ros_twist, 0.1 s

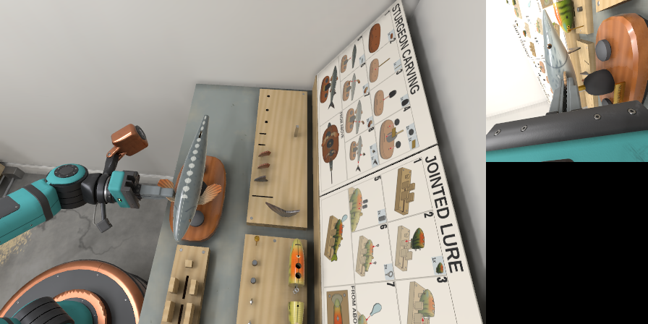R 526 -201 987, 52 -84 -13, -6 12 -99, 3. Base. Camera 390 -524 1645, 40 30 -87, 56 -83 -3

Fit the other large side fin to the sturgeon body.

twist: {linear: {x: 0.005, y: -0.016, z: -0.002}, angular: {x: 0.00, y: 0.00, z: 0.00}}
gripper: {position: 0.000}
cmd_vel: {linear: {x: 0.000, y: 0.000}, angular: {z: 0.00}}
